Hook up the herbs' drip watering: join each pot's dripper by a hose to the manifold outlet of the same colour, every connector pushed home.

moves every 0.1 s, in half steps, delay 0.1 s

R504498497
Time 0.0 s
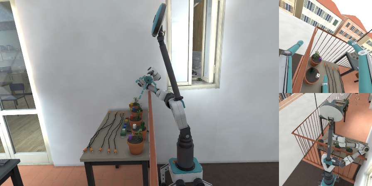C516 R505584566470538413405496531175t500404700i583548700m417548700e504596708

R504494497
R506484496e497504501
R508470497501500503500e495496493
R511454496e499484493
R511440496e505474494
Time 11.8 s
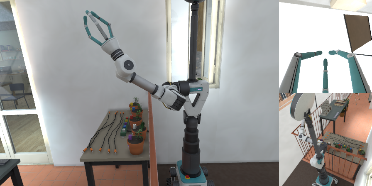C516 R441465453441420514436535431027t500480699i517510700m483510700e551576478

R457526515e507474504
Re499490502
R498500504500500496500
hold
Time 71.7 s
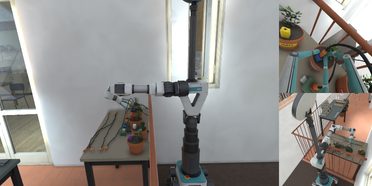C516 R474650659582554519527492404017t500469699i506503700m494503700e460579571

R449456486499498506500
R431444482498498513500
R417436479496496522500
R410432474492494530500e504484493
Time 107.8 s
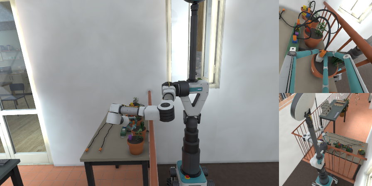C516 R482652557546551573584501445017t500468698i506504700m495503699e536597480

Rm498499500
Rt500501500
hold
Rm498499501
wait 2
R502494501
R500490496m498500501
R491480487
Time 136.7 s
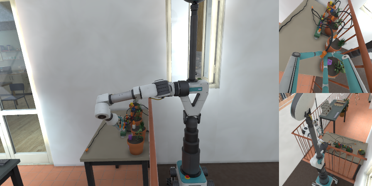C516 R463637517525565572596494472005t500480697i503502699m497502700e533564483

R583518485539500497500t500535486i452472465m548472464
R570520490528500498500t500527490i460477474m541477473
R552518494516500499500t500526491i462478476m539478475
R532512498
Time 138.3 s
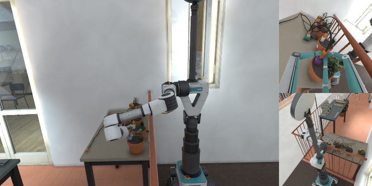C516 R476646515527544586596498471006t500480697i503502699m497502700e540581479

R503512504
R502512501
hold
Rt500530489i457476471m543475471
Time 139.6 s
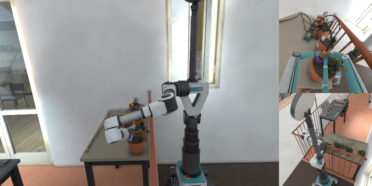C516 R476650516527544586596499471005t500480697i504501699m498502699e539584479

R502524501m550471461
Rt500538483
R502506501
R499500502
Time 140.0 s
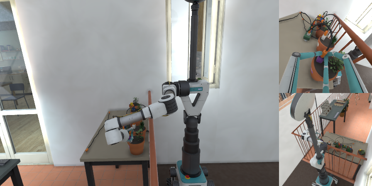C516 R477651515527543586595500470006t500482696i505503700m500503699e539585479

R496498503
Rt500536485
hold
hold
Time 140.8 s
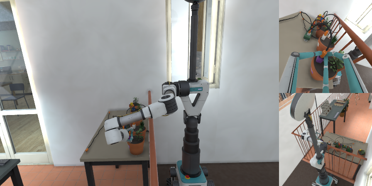C516 R476651515527544586596499471014t500472695i506502699m495502699e539585479

Rt500491501
Rt500501502m500500501
Rt500506502
Rt500505502
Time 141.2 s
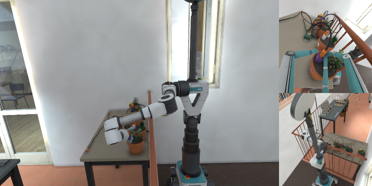C516 R476651515527544586596499471018t500467697i506503700m494504700e539584479

Rt500501502
Rt500499501
Rt500498501
Rm500500499
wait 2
R504494500
R503488495
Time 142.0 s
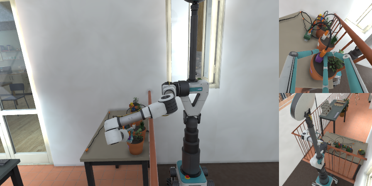C516 R476651515527544586596499471019t500467700i506503700m494504699e539584479

R498478486
R488468479500500504500
R469456478501500512500
R448448483500502522500
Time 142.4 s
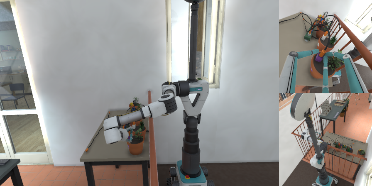C516 R474647512526544586596501471019t500467700i506503700m494504699e538583479

R432444498500504531500e457486510
R423442511498508539500
R425446526498512546500
R431452531498516550500
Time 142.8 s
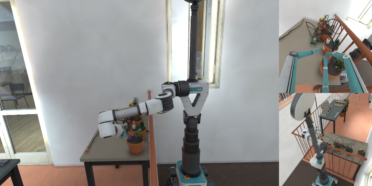C516 R462639512520549585593519467019t500467700i506503700m494504699e533580480

R439458539496518549500
R444460542496518549500
R448462546494518548500
R451464550493520550500
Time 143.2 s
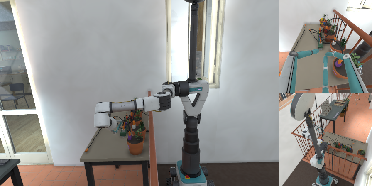C516 R452634518514556582581541457019t500467700i506503700m494504699e531579481

R456466554491520549500
R457468557491520549500e489492504
R459470560490520548500
R462470564490520548500
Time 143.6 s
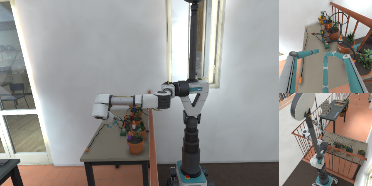C516 R444629526508563577561558447019t500467700i506503700m494504699e531577481

R463472566490520548500
R466474570489518550500
R467476573487518549500
R469476576487518549500
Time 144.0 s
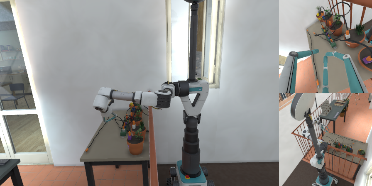C516 R437626536498569573538568437019t500467700i506503700m494504699e532576481

R472478580485520548500
R473480582486520547500e492494503
R476482586484520546500e492492503
R478484585485518544500
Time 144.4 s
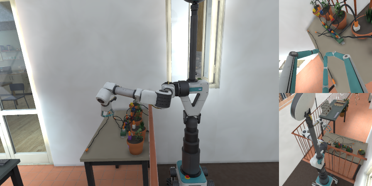C516 R431624549488573568513569428019t500467700i506503700m494504699e532575481

R486488564489512532500
hold
hold
R502498505500502504500
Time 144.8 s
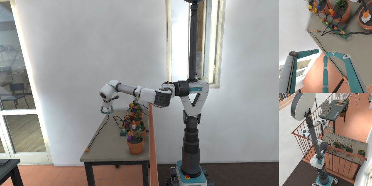C516 R429622556481574565500566425019t500467700i506503700m494504699e531574481

R503498504
hold
R503496504500500500500
R501496507499500502500
R496496531494506513500
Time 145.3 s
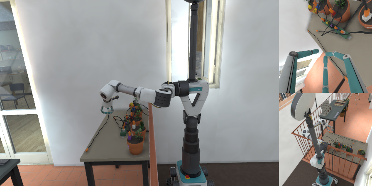C516 R429622556481574565498566425019t500467700i506503700m494504699e531575481

R488494561487512527500
R484494586481516538500
R484494601479518543500
R486496607479520543500
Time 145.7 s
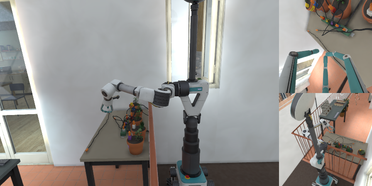C516 R426622565474575561485559421019t500467700i506503700m494504699e529572482

R486498611479522543500
R487502616477522542500
R487506621475524541500
R489510626475524541500
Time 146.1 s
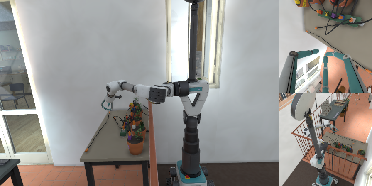C516 R422623582464575555464543417019t500467700i506503700m494504699e521566486

R492514634474526539500
R494520640473528538500
R495524642472530535500
R496532645471530532500e381494584
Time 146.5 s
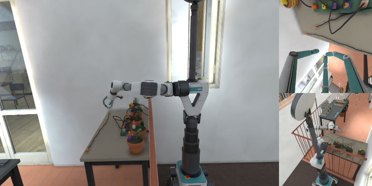C516 R420625602456575549445521419019t500467700i506503700m494504699e506561495

R496538645472532529500
R497546646472534526500
R498554644473536523500
R500564640473536518500
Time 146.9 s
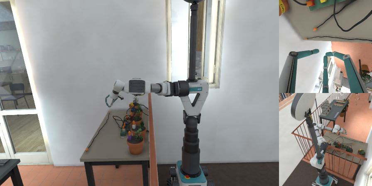C516 R418632624453576545430499429019t500467700i506503700m494504699e487561511

R499574633475536514500
R502586623477538511500
R502596614480538508500
R502608599484538501500
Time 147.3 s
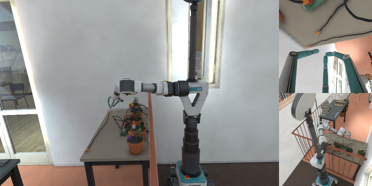C516 R418645645456578544418484446019t500467700i506503700m494504699e473565529

R501616583487534494500
R500618564490526484500
R499612547494518479500
R500588531497510479500
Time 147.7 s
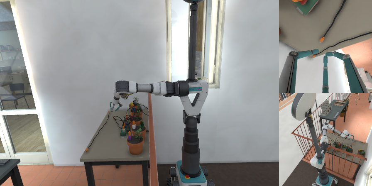C516 R418664658467583545409485462019t500467700i506503700m494504699e466570544

R501564521498504481500
R502534510
hold
R504504502
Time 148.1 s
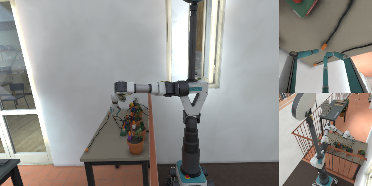C516 R419674661477586545407493465019t500467700i506503700m494504699e464572549

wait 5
R503498499
hold
hold
R501514503500504500500
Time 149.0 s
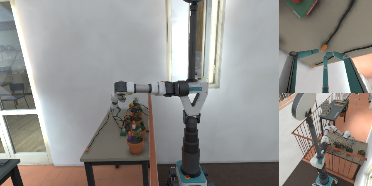C516 R419675661477586545407493465019t500467700i506503700m494504699e464572549

R498532508501506498500
R498546508
R498548508
R502540505500502500500
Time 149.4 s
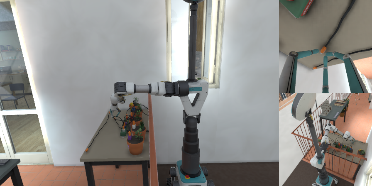C516 R418681662479586546406494468019t500467700i506503700m494504699e463574552

R504528502
R504516502
hold
hold
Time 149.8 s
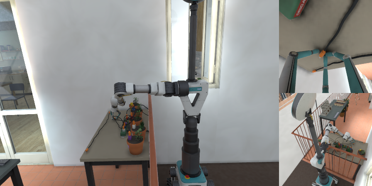C516 R418684663479586546405494468018t500467699i505503700m494504699e462575554

hold
Rt500505500i497498500m504498500
hold
Rt500505500m504498500
Rt500505500
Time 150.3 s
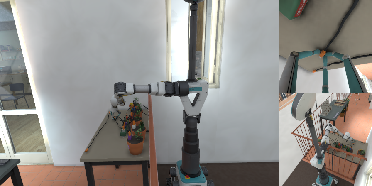C516 R418684663479586546405495468014t500471699i504502700m494502700e462575554

Rt500505500
Rt500505500
Rt500501500
R503498499t500515495i479488490m522488489
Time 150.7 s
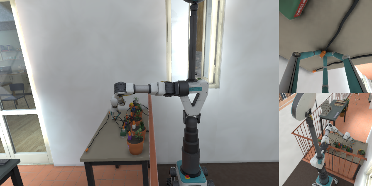C516 R418684663479586546405494468011t500475700i504502700m494502701e462575554

R503486499t500531488i461478475m540478475
R503472499t500537484i455474468m547474467
R504458502t500529489i462478475m539479475
R504454502t500527490
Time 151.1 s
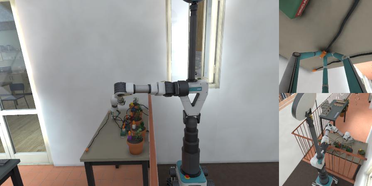C516 R418681663479586546405494468006t500480697i503502699m496502699e462574553

R504464502
R503478499
hold
hold
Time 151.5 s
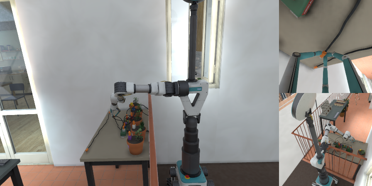C516 R418677663479586546405494468006t500480697i503502699m496502699e463573551

hold
R502490501500498496500
R500482500501494489500
R498466499500488478500
R499452497500484469500
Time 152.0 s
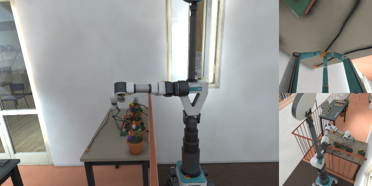C516 R418676662481587546406497466006t500480697i503502699m496502699e463573551

R502440496500480460500
R504436495498480454500
R508434493496478454500
R511434492494478453500
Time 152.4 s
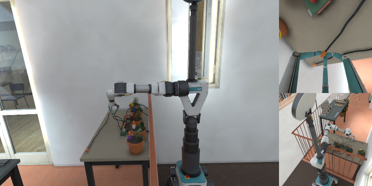C516 R418667661495590544412517456006t500480697i503502699m496502699e463574551

R512434488493478454500
R515436483492478454500
R517438479489476454500
R519442476487476454500
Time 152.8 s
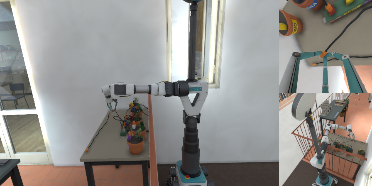C516 R421658659513590541425536445006t500480697i503502699m496502699e462575553

R520448472484476454500
R523454467484478456500
R527460462482478455500
R529464459481478457500
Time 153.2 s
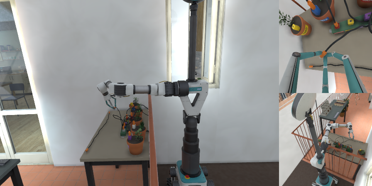C516 R425650654530588537443547433006t500480697i503502699m496502700e462576555

R532472458478478458500
R535478457476480457500
R536488453474480458500
R538494454474480458500
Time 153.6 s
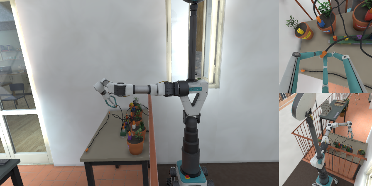C516 R431645647546583532464550421006t500480697i502502699m496502700e461576556

R538502454473480460500
R538508454470482461500
R537516456470484461500
R536522458468484462500
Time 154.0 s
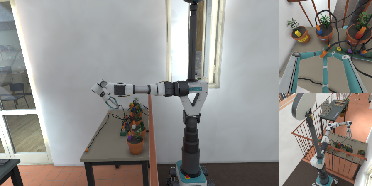C516 R437646639560576526483543411006t500480697i502502699m496502700e461576558

R537530460465486463500
R536534462465486463500
R535540466464488464500
R534542468463488466500
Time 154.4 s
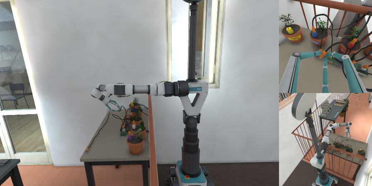C516 R444650632573565518499528404006t500480697i503502699m496502700e460578563

R532546471460490467500
R531548473462490468500
R531548468467492472500
R530542461472494480500
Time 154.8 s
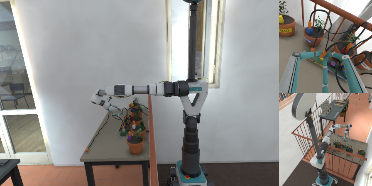C516 R449657627584554511508507401006t500480697i503502699m496502700e459583571

R530530448482498487500
R527516440490498493500
R522504437
R518496440
